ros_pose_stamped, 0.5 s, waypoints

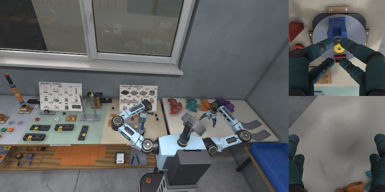R 378 -381 207, -1 0 -100, 65 76 -1, 112, tips 19 -66 131, 19 66 131, -19 66 131, -19 -66 131. L 431 241 144, 1 11 -99, -100 5 -1, 8, tips 19 13 131, 19 -12 131, -19 -12 131, -19 12 131. Base. Camera -508 393 1236, 76 -12 -64, -7 -99 10
right_pose: {position: {x: 0.3783, y: -0.3814, z: 0.2072}, orientation: {x: -0.344, y: -0.939, z: 0.002, w: 0.002}}
right_gripper: {position: 0.1117}
right_thumb: {thumb_x: 0.0186, thumb_y: -0.0659, thumb_z: 0.1311}
right_index: {index_x: 0.0186, index_y: 0.0658, index_z: 0.1312}
right_middle: {middle_x: -0.0186, middle_y: 0.0658, middle_z: 0.1312}
right_ring: {ring_x: -0.0186, ring_y: -0.0658, ring_z: 0.1312}
left_pose: {position: {x: 0.4308, y: 0.2407, z: 0.1438}, orientation: {x: -0.689, y: 0.722, z: 0.036, w: 0.041}}
left_gripper: {position: 0.0082}
left_thumb: {thumb_x: 0.0188, thumb_y: 0.0125, thumb_z: 0.1312}
left_index: {index_x: 0.0186, index_y: -0.0119, index_z: 0.1311}
left_middle: {middle_x: -0.0186, middle_y: -0.0121, middle_z: 0.1311}
left_ring: {ring_x: -0.0186, ring_y: 0.0120, ring_z: 0.1310}
base: {forward: 0.0000, left: 0.0000, turn_left: 0.000}

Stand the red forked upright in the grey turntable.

right_pose: {position: {x: 0.3780, y: -0.3814, z: 0.2070}, orientation: {x: -0.344, y: -0.939, z: 0.002, w: 0.002}}
right_thumb: {thumb_x: 0.0186, thumb_y: -0.0658, thumb_z: 0.1312}
right_index: {index_x: 0.0186, index_y: 0.0657, index_z: 0.1312}
right_middle: {middle_x: -0.0186, middle_y: 0.0657, middle_z: 0.1312}
right_ring: {ring_x: -0.0186, ring_y: -0.0657, ring_z: 0.1312}
left_pose: {position: {x: 0.4804, y: 0.2307, z: 0.1539}, orientation: {x: -0.675, y: 0.738, z: 0.007, w: 0.009}}
left_gripper: {position: 0.0594}
left_thumb: {thumb_x: 0.0188, thumb_y: 0.0379, thumb_z: 0.1312}
left_index: {index_x: 0.0186, index_y: -0.0380, index_z: 0.1312}
left_middle: {middle_x: -0.0186, middle_y: -0.0382, middle_z: 0.1311}
left_ring: {ring_x: -0.0186, ring_y: 0.0382, ring_z: 0.1311}
base: {forward: 0.0000, left: 0.0002, turn_left: 0.000}
